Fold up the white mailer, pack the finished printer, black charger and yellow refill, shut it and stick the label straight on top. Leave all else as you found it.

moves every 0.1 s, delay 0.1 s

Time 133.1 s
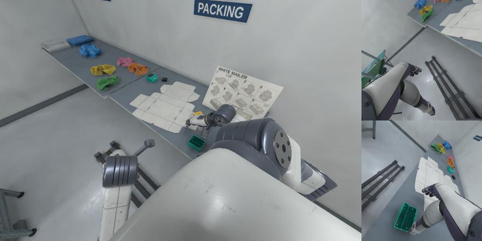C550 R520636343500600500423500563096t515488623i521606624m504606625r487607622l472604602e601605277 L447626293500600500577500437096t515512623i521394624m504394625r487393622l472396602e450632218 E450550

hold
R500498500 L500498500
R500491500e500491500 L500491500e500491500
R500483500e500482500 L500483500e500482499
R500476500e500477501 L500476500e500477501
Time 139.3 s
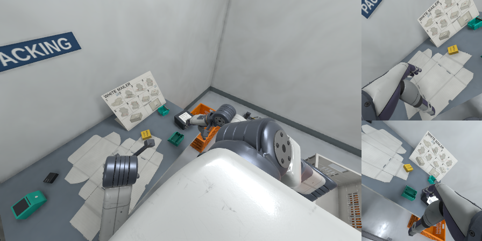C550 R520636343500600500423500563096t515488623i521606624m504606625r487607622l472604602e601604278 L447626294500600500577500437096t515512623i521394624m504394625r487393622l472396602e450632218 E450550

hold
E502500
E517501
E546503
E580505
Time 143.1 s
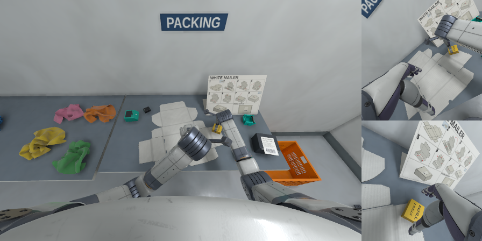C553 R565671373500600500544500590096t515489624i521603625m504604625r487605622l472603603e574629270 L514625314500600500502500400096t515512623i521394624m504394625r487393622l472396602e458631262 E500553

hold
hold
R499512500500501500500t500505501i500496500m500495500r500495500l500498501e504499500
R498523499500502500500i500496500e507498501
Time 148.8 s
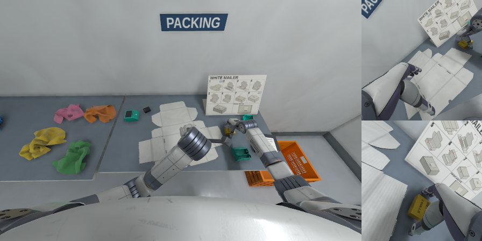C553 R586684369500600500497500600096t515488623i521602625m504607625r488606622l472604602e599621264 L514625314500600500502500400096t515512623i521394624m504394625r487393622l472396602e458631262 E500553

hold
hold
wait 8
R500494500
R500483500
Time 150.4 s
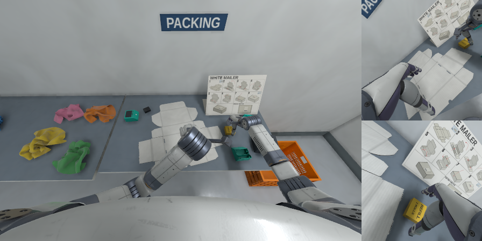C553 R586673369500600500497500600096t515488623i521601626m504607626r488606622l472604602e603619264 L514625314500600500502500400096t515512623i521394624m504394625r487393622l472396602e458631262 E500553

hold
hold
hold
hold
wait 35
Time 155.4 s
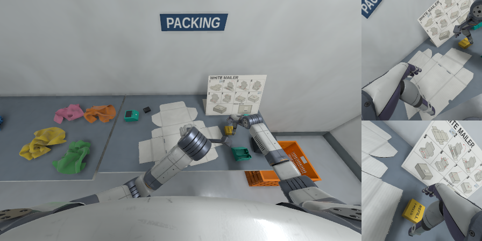C553 R586672369500600500497500600096t515488623i521605624m504607626r488606622l472604602e603619264 L514625314500600500502500400096t515512623i521394624m504394625r487393622l472396602e458631262 E500553

Lt557446489i503478488m500478495r499488496l498496497
Lt554420469i505468477m500465486r497475488l494493495
Lt516411454i505474479m500468484r496472484l491487489
Lt486432461i503484485m500479486r497480486l490484486
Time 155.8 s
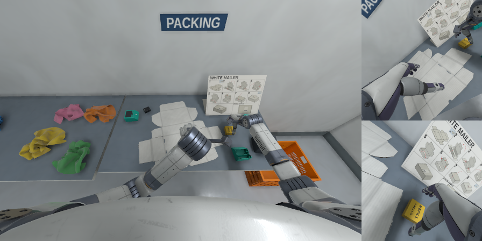C553 R586672369500600500497500600096t515488623i521605624m504607626r488606622l472604602e603619264 L514625314500600500502500400068t579450606i525368609m504365617r486375614l469393601e458631262 E500553

Li501495494m501490491r498490491l493489489
Lt486489496i500500499m501497497r499496496
Lt494502506i501504504m500523514r500508506l499499499
Lt492511513i502513511m500580514r502550520l502522512
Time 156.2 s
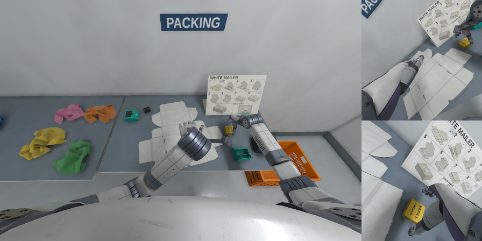C553 R586672369500600500497500600096t515488623i521605624m504607626r488606622l472604602e603619264 L514625314500600500502500400027t559399577i526362603m505351606r483360603l461382591e458631262 E500553

Lt485517515i503518513m501605475r506593497l511564507
Lt478518513i502523513m501581446r507590452l517579475
Lt483512506i501515507m501533449r504553441l512555454
Lt489506503i500507502l507518457
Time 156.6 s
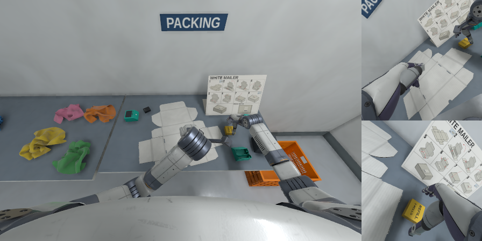C553 R586672369500600500497500600096t515488623i521605624m504607626r488606622l472604602e603619264 L514625314500600500502500400000t539416594i529387621m505460581r489461586l473457587e458631262 E500553

Lt497502499i500504500m500500493l503500481
Lt499502501i500497498m500499494r500499494l501500493
Lt500502500
hold
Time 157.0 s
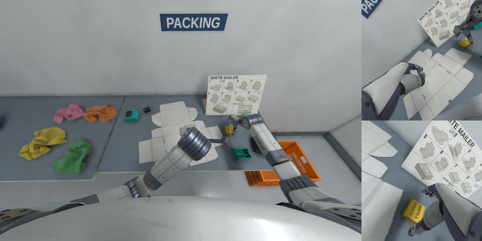C553 R586672369500600500497500600096t515488623i521605624m504607626r488606622l472604602e603619264 L514625314500600500502500400000t533420595i528392623m505460566r490463561l478463555e458631262 E500553

Lr500499499
hold
hold
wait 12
R495500500500497499500 L491515504501503497500e472504500
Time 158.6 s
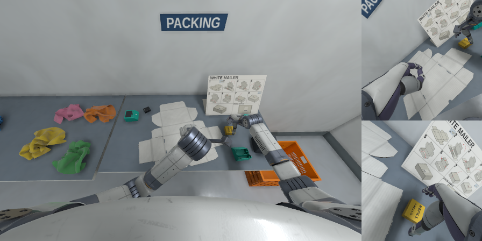C553 R586672369500600500497500600096t515488623i521605624m504607626r488606622l472604602e603619264 L514625314500600500502500400000t533422595i528390622m505460564r490462559l478463554e458631262 E500553

R490501501500493498500 L480529508503507494500e446507493
R486501502499491497500 L468537513503510491500e431506481
R486500502499491497500 L462537517503511490500e431501472
R486500501499491497500 L459534520502512490500e435496472
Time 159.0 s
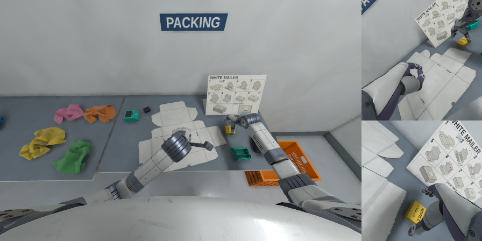C553 R582672369503600499486501599096t515488623i521605624m504607626r488606622l472604602e603618266 L503639319511599503489504401000t533422595i528390622m505460564r490462559l478463554e433633256 E500553

R488502501500491497500 L457528524501513491500e439489481
R488502501500490498500 L455522529499513494500e442482496
R487501502499490498500 L454517533498513496500
R486501502499491497500 L455514535498514498500
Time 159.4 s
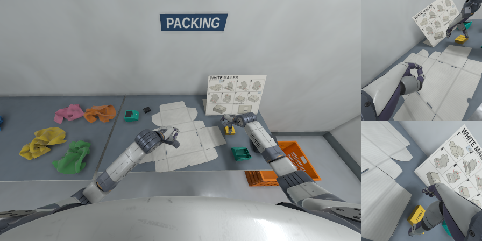C553 R576673370508600499470503596096t515488623i521605624m504607626r488606622l472604602e602618268 L482649332520598498468505405000t533422595i528390622m505460564r490462559l478463554e409627253 E500553

R486502501499491498500 L456514535498515500500
R487502501499490498500 L460516534499516502500
R488501501499490498500 L463520532501517504500
R487501501500491497500 L467526526503518505500
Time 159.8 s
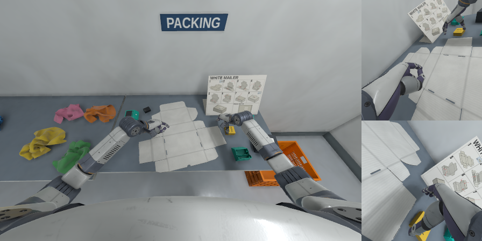C553 R571674370511599499459505591096t515488623i521605624m504607626r488606622l472604602e601617271 L467656344516598494449503414000t533422595i528390622m505460564r490462559l478463554e397616261 E500553

R487501501500491497500 L469531520505517505500
R486501501499490498500 L467536512508516505500
R486501501499491498500 L463539505509514504500
R487501501500491497500 L457537498509509502500
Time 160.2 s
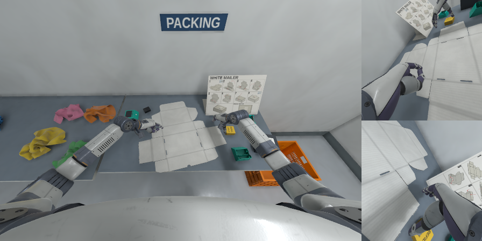C553 R565674370515599501448507585096t515488623i521605624m504607626r488606622l472604602e599616274 L453670350509600500431506428000t533422595i528390622m505460564r490462559l478463554e392612263 E500553

R487501500500491497500 L455531493508504499500
R488500501499491498500 L455521490507501498500
R488502501499492498500 L460512490506500498500
R493512501500495499500 L475515494
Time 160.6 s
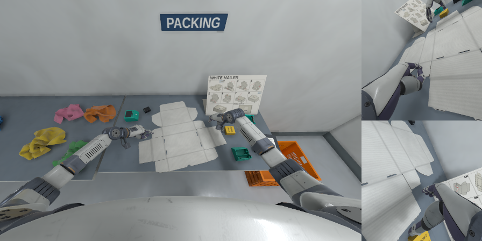C553 R560675371519598502437510577096t515488623i521605624m504607626r488606622l472604602e598616277 L433680347511599511429515431000t533422595i528390622m505460564r490462559l478463554e386610254 E500553

R497522500500498500500 L492522498
R500522500 L501522500
R501517500 L502517500500500500500
R500513500 L501513500
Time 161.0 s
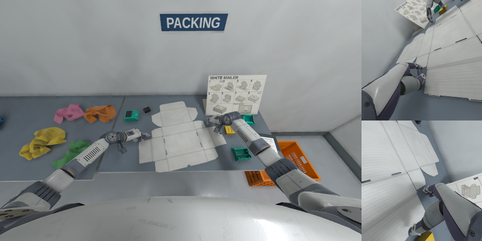C553 R559683371518598502436510576096t515488623i521605624m504607626r488606622l472604602e595617277 L432688346511599511429515431000t533422595i528390622m505460564r490462559l478463554e389613253 E500553

R500512500 L500511499
R500507500 L499507499
L500503500i500499499
Li500501500
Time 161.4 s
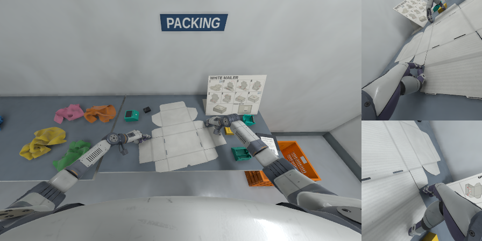C553 R560685371518598503436510576096t515488623i521605624m504606625r488606622l472604602e594618278 L433691347512599511429516432000t533422595i529388621m505460564r490462559l478463554e391614254 E500553

hold
Li500502501
Li500503501
hold
hold
hold
Li500503501
hold
hold
hold
hold
Li500503501
hold
hold
Li500504502
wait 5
Rm500500499
hold
hold
hold
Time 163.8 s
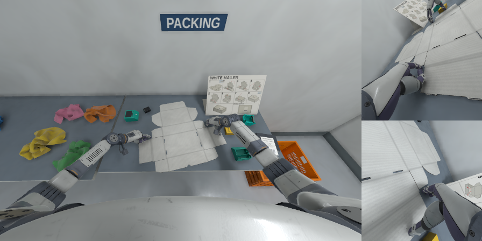C553 R560685371518598503436509576096t515488623i521606624m504607625r488606622l472604602e594618278 L433690347512599511429517431000t533422595i529390622m505460564r490462559l478463554e391614254 E500553

Rm500500501 Li500503501
hold
hold
hold
hold
Rm500499501
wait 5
Li499503500
hold
hold
Li500505501
hold
R500502499
R499501496499499499500 L503500497i500504502
R498500491499498499500 L505499495499501500500
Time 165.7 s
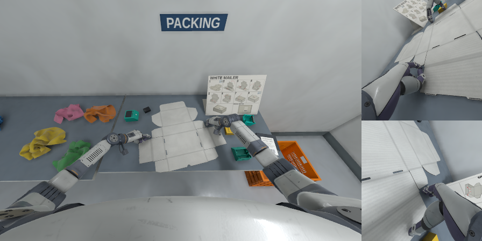C553 R559685371518598503436509576096t515488623i521606624m503607626r488606622l472604602e594618277 L433690346512599511429516431000t533422595i528391621m505460564r490462559l478463554e391614254 E500553

R497500487499497499500m501500500 L502499495499502500500i500504502
R497500484499496500500 L496500496
R499500481499495500500 L494500497500501501500
R501500479499494500500i501500500 L495501497500501501500i500502501
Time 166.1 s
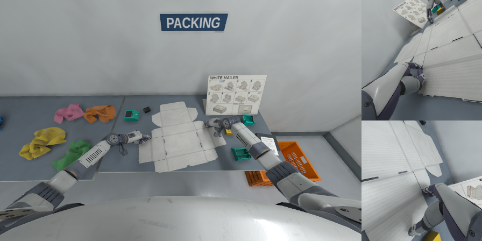C553 R558685365518598503432510573096t515488623i520606624m504607626r488606622l472604602e597618273 L433690344512599510428516432000t533422595i529392622m505460564r490462559l478463554e390614253 E500553

R504500476500494500500 L499501496
R506501474500493500500 L500501494500502500500i500501501
R507501473500493500500 L502501493i501501501
R507501473499493500500i502498501 L503501492i502500501
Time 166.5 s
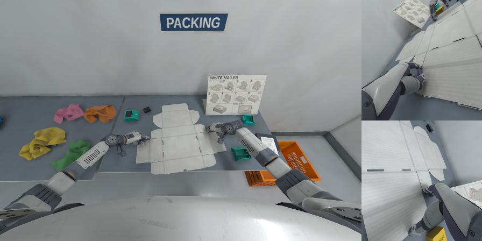C553 R561685354518598506425510566096t515488623i520608623m504607625r488606622l472604602e605617265 L432690342512599511427516434000t533422595i528391622m505460564r490462559l478463554e389613251 E500553

R506501475499493500500 L503501491
R504501477499494500500i502497501m500499500 L502501492i502500500
R502501479499496500500 L501501493
R501501482 L501500493i502500499
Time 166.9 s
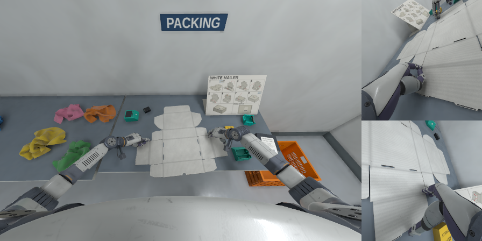C553 R562685345517598507421510560096t515488623i521606624m504607625r488606622l472604602e611615258 L433690340512599511427516434000t533422595i528390622m505460564r490462559l478463554e388613249 E500553

R501502488m501499500
hold
Li501502500
Ri500498501
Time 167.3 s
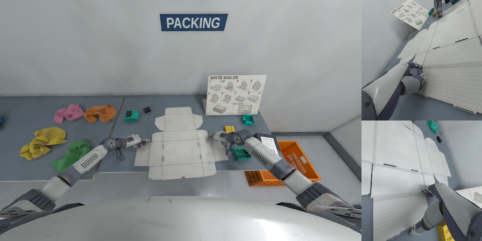C553 R563685342517598507420510559096t515488623i522606624m503607625r488606622l472604602e612615256 L433690338512599510427516434000t533422595i529390621m505460564r490462559l478463554e387612248 E500553

Rm502498500
Ri500498500
Li500502501
hold
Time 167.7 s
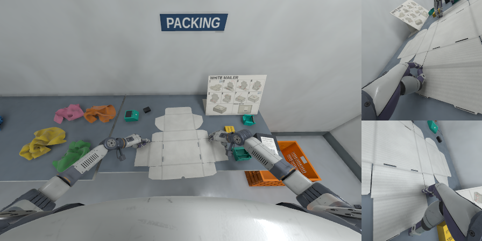C553 R563685341517598507420510559096t515488623i522604625m503607625r488606622l472604602e612615256 L433690338512599510427516434000t533422595i530391621m505460564r490462559l478463554e387612248 E500553

Ri500501499m502498500
Li499501501
Ri500502499
Ri499503499 Li499500500
Rm502498501 L500501500
Ri499503499
Ri500503499
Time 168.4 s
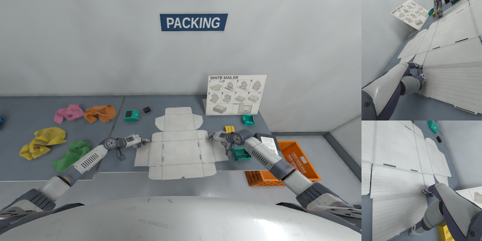C553 R563685341517598507420510559096t515488623i521605624m504607625r488606622l472604602e612615256 L433690338512599510426516434000t533422595i529391621m505460564r490462559l478463554e387613248 E500553

Ri500502499
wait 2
Rm502497500 Li500499500
hold
Rm502496500
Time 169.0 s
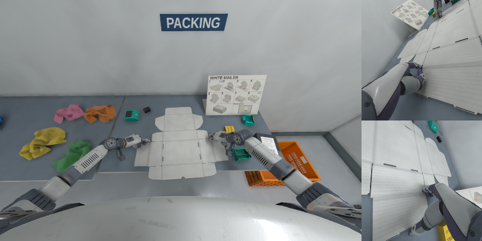C553 R563685341517598507420510559096t515488623i521607624m504607625r488606622l472604602e612614256 L433690338512599510426516434000t533422595i529390621m505460564r490462559l478463554e387613248 E500553

hold
Ri500499500
Ri500497501
Ri500496501
Ri499494502
Ri499493502
Ri499491503m501496501
Li500501500
Ri499491502
R501500500500499499500i500492502 L501498500499500500500
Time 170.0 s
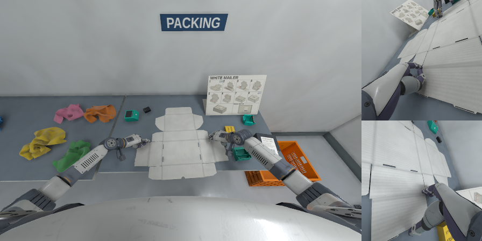C553 R562685342517598507420509559096t515488623i520602625m504605626r488606622l472604602e612615256 L433690338512599510426516434000t533422595i529390621m505460564r490462559l478463554e388613248 E500553

R497490500499493500500m501498500 L503490498495498496500
R491480500499487502500i501495501m501500500 L505481496491495491500
R477478502499484503500i501504499m499503499 L506478494488493488500
R462485501498483503500i500509498 L507482490487493488500i500499500
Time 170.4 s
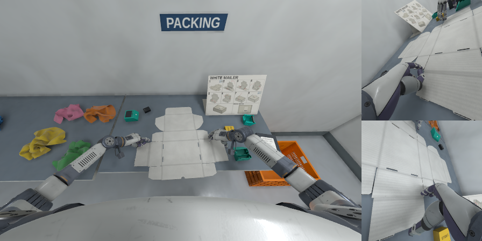C553 R558678341513599508412508546096t515488623i521596627m505604626r488606622l472604602e613612259 L435684336522598501432516428000t533422595i529391621m505460564r490462559l478463554e385610248 E500553

R451491501497484504500i500510498 L508487485488493487500
R447494502497485504500 L508491479489493486500
R445496501497486503500m500501500 L509494471489493485500
R444497499497487503500 L510494467490493485500
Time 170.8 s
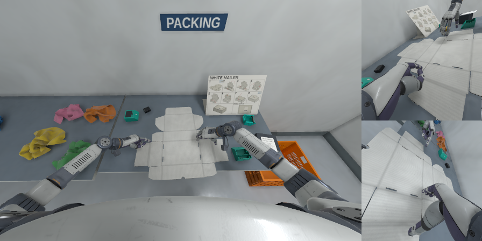C553 R533675341506600506403505522096t515488623i521604625m504606625r488606622l472604602e604616269 L440679325544589487445516418000t533422595i529390621m505460564r490462559l478463554e383609242 E500553

R445500496496486503500 L512495463490493485500
R446504494496485503500 L512496462490493485500
R446510492496486503500 L512498460491493485500
R450515491497488503500 L513498460492493484500e502500467
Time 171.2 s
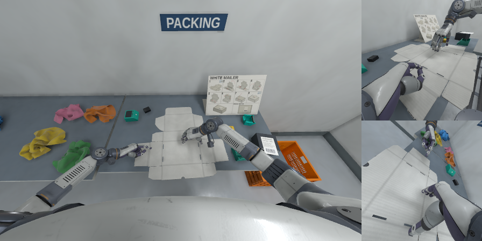C553 R513677339502600502400502504096t515488623i521604625m504606625r488606622l472604602e589619279 L446677311561577482455515412000t533422595i529390621m505460564r490462559l478463554e383609229 E500553

R462519493498493502500 L514499460491493484500e506501466
R475521496 L515501461491492484500e511504466
R489518499 L517503462492492484500
R497515500 L519504463493492484500
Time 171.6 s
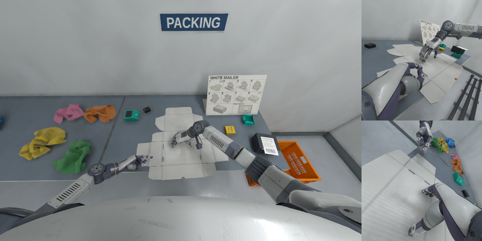C553 R501685336500600500400500498096t515488623i521604625m504606625r488606622l472604602e579622281 L453676295579558482469513406000t533422595i529390621m505460564r490462559l478463554e387610215 E500553

R501509500 L520506464493492484500
L521508464494492484500
Rm499500501 L522509466494492484500
L522510467494492484500e531509474
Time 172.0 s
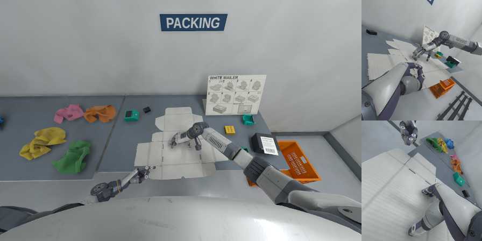C553 R501686337498600500400498498096t515488623i521604625m505606624r488606622l472604602e578622281 L463678279593534490485510402000t533422595i529390621m505460564r490462559l478463554e399614201 E500553

L523511469495492484500e532509478
L524512470495491484500e535510481
Rm499501502 L524514475495491484500e541512486
L523516480496491484500e547515491
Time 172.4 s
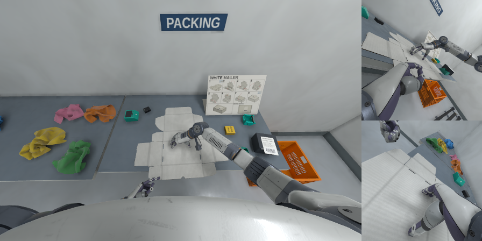C553 R501686337498600500400498498096t515487622i521604625m505606625r488606622l472604602e578622281 L472682268599514499498506400000t533422595i529390621m505460564r490462559l478463554e414618193 E500553

Rt501501500 L522521487496491484500e547520502
Rm498502501 L520526493497492485500
Rt500500501 L518529497498493487500
L514528499499494491500
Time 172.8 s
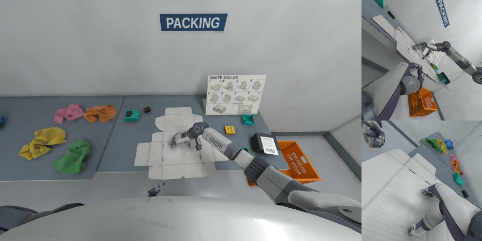C553 R501686337498600501400498498096t515488623i521604625m504606626r488606622l472604602e578622281 L482692264599490513513501401000t533422595i529390621m505460564r490462559l478463554e432627199 E500553

R501506500 L508519500499497495500
hold
hold
Rm498502500
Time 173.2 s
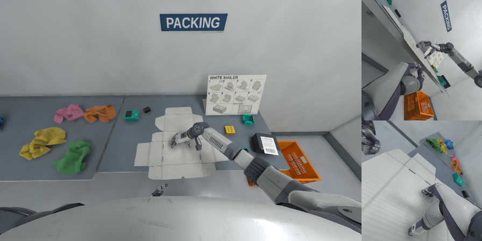C553 R501686337498600500400498498096t515488623i521604625m504606626r488606622l472604602e578622281 L483695264598488514514500401000t533422595i529390621m505460564r490462559l478463554e436630205 E500553

hold
hold
Rm498503500
L499501502
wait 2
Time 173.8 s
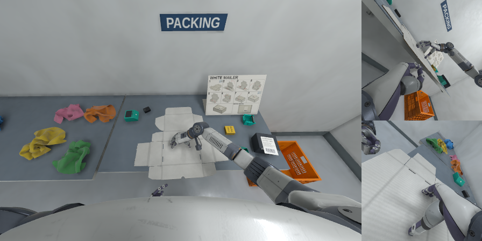C553 R501686337498600500400498498096t515488623i521604625m504606625r488606622l472604602e578622281 L483696265598488514514500401000t533422595i529390621m505460564r490462559l478463554e436630205 E500553

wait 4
Rm497503500
Rt500500499
hold
Rm498502501
Rt500501501
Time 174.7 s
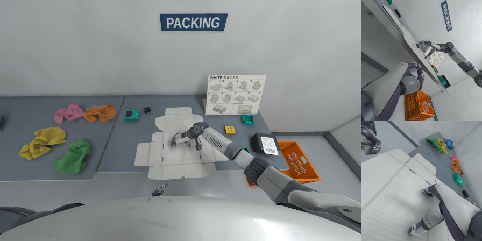C553 R501686337498600500400498498096t515488622i521604625m503608625r488606622l472604602e578622281 L483696265598488514514500401000t533422595i529390621m505460564r490462559l478463554e436630205 E500553

hold
Rm499501501
Rt500499500
Rm500500501
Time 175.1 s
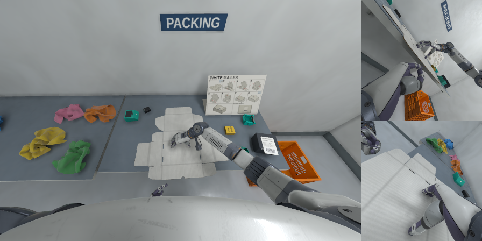C553 R501686337498600501400498498096t515488623i521604625m503608625r488606622l472604602e578622281 L483696265598488514514500401000t533422595i529390621m505460564r490462559l478463554e436630205 E500553

hold
Rm500500501
Rm500499501
L500500504
Rm500499500 L501500513
L502500522
Rm501498500 L503498525
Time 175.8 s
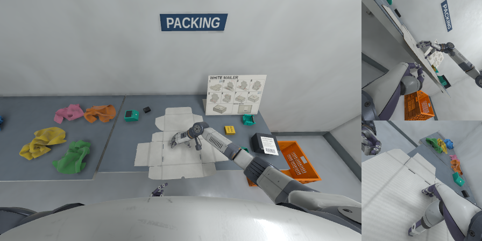C553 R501686337498600501400498498096t515487623i521604625m503608625r488606622l472604602e578622281 L483696268598488514514500401000t533422595i529390621m505460564r490462559l478463554e437631207 E500553

L502492523
L501480515e491493486
L500469510e487488475
Rt500501500 L500465512e488488477
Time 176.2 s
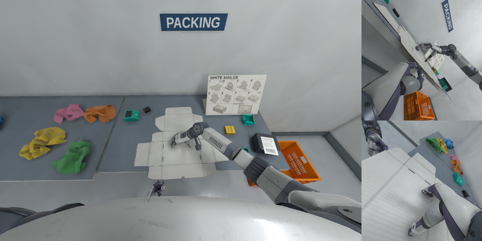C553 R500686337498600501400498498096t515487623i521604625m504607624r488606622l472604602e578622281 L484690275598488514514500401000t533422595i527391622m505460564r490462559l478463554e434629203 E500553

Ri500502499m500498502 L499467520e489491486
Rt501503501 L499474529500500500500i504497499
R503511498499499498500t501504501i501503499 L498479536499500502500i504496498
Rt501505501 L496485538496502507500i505491496
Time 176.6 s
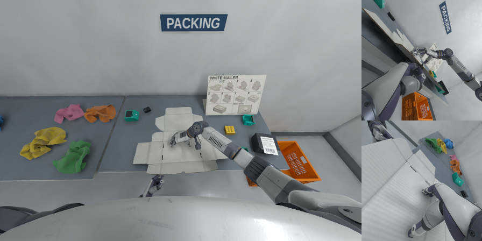C553 R500684338498600501400498498096t515485622i520603625m504606625r488606622l472604602e578622282 L483678286598490514514498401000t533422595i526400624m505460564r490462559l478463554e430627200 E500553

Rt501506501i501505498 L494489536493503512500i506488496e480498506
Rt501507502 L495493530490504514500i505487496e472495507
Ri501503499m502497501 L495495524488504514500e461492513
Rt501506501 L495497522487505514500i504489496e450490523
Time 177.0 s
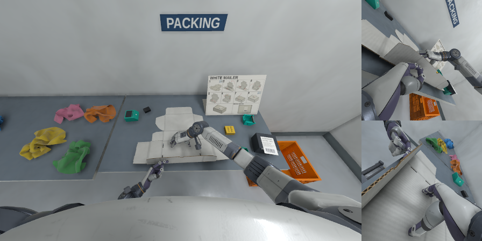C553 R501685338498600501400498498096t515490623i521605624m502608625r488606622l472604602e578622281 L482675295599506509510489401000t533422595i529397624m505460564r490462559l478463554e417625203 E500553

Rt501503501i500501500 L494499520488506514500i503488495e445487535
Rt501501500m503496501 L494502519489507514500i502487495e442483549
Rm503496501 L493504516491507513500i501488495
Rm503495501 L494504511495504508500
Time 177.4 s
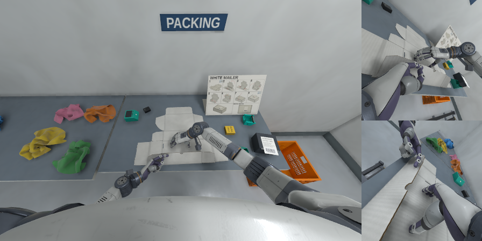C553 R501686337498600501400498498096t516492624i521606624m503608625r488606622l472604602e578622281 L480675302597525497504474404000t533422595i532389621m505460564r490462559l478463554e395618220 E500553

L495502503499502504500i499492496
L496500493506502504500i499492496
L495498486511505506500i498493497
L495497482513507506500i497494498
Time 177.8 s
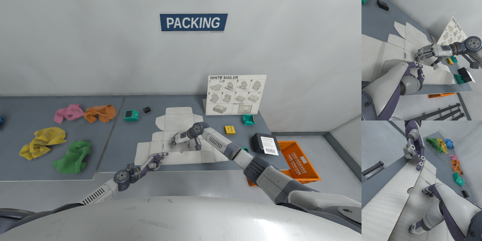C553 R500686337498600501400498498096t516492623i521606624m505607625r488606622l472604602e578622281 L479674300595532494501477403000t533422595i533385619m505460564r490462559l478463554e393616218 E500553

Rm501496502 L495499481513508507500i497495498
L496500480512508507500i496497499
Rt500500499 L495500481511509507500i496501500
Rt500500499 L494498483511509508500
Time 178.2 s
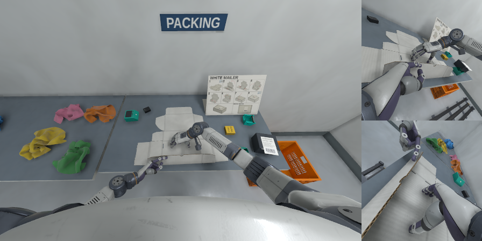C553 R500686337498600501400498498096t516492623i521606624m505606626r488606622l472604602e578622281 L477674292590543490491495401000t533422595i530382618m505460564r490462559l478463554e395615210 E500553

Rt499500500 L491496484511509509500i498503501
Rt499497501 L486494485510509510500i500501500
Rt499496500m500497501 L481492486510508510500i501501501
L478490488509508510500i501504502e479476496
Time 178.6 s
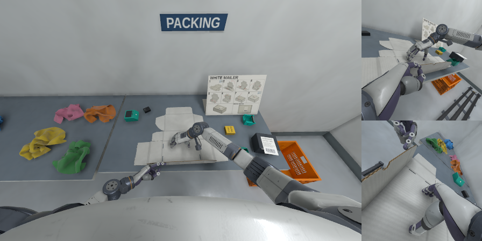C553 R500686337498600501400498498096t515490623i521606624m505606626r488606622l472604602e578622281 L472672285581557486478508403000t533422595i527385619m505460564r490462559l478463554e389608206 E500553

Rt500497499 L479490490508507509500i501505502e480477498
L487494495505504506500
Rt500499500
hold
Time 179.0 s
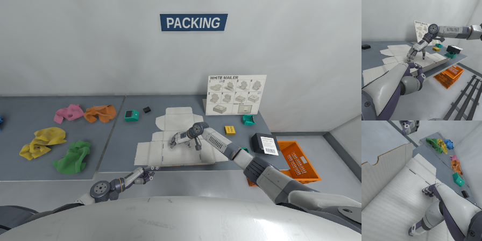C553 R500686337498600501400498498096t515487622i521606624m504606626r488606622l472604602e578622281 L465669281573567486469514406000t533422595i528390621m505460564r490462559l478463554e384602206 E500553

hold
hold
hold
Rm500498500
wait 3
Rt501501500
hold
